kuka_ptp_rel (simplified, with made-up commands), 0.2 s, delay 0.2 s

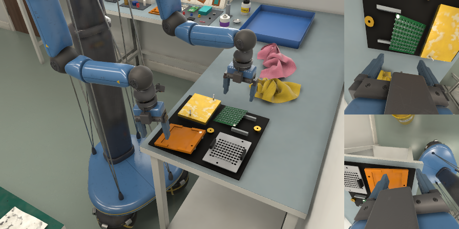R joints -21 -3 103 0 -91 77, 424 -87 78, 14 4 -99, -82 -55 -14, 76. L joints 9 8 93 0 -101 -79, 480 276 95, 0 -1 -100, -94 -33 0, 94. Torso joints 784. Base. Camera 1073 -511 822, -60 46 -65, 64 77 -5

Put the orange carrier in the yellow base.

R: PTP_REL {A1 -2.22, A2 2.12, A3 -3.03, A4 -0.24, A5 1.40, A6 5.88}
L: PTP_REL {A1 0.26, A2 -0.19, A3 0.40, A4 -0.06, A5 0.13, A6 -0.72}
